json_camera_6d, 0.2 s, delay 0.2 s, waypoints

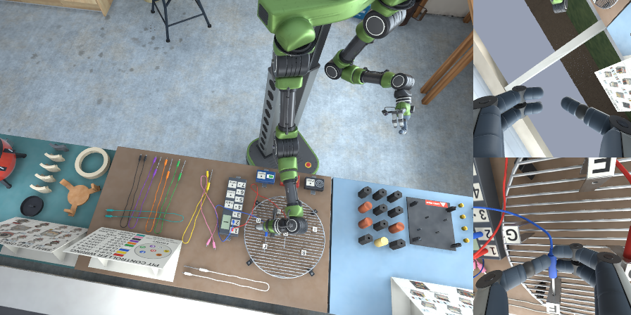R 143 351 1450, -16 35 92, 98 16 11, 3, tips 0 -10 126, 12 9 130, -12 11 131. L 677 -113 1252, -40 78 -49, 55 63 55, 23, tips 0 21 129, 12 -20 131, -12 -20 131. Base. Camera 2389, 0 -41 -91
{"right": {"position": [0.143, 0.351, 1.450], "rotation": [0.112, -0.921, 0.374, 0.980, 0.164, 0.111], "gripper": 0.003, "thumb": [0.000, -0.010, 0.126], "index": [0.012, 0.009, 0.130], "middle": [-0.012, 0.011, 0.131]}, "left": {"position": [0.677, -0.113, 1.252], "rotation": [-0.737, 0.046, 0.674, 0.545, 0.629, 0.554], "gripper": 0.023, "thumb": [0.000, 0.021, 0.129], "index": [0.012, -0.020, 0.131], "middle": [-0.012, -0.020, 0.131]}, "base": [0.000, 0.000, 0.000]}

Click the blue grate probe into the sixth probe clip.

{"right": {"position": [0.141, 0.365, 1.443], "rotation": [0.102, -0.919, 0.381, 0.982, 0.153, 0.107], "gripper": 0.000, "thumb": [0.000, -0.003, 0.121], "index": [0.012, 0.002, 0.126], "middle": [-0.012, 0.002, 0.125]}, "left": {"position": [0.677, -0.113, 1.252], "rotation": [-0.737, 0.045, 0.675, 0.545, 0.629, 0.554], "gripper": 0.023, "thumb": [0.000, 0.021, 0.130], "index": [0.012, -0.020, 0.131], "middle": [-0.012, -0.020, 0.130]}, "base": [0.000, 0.000, 0.000]}
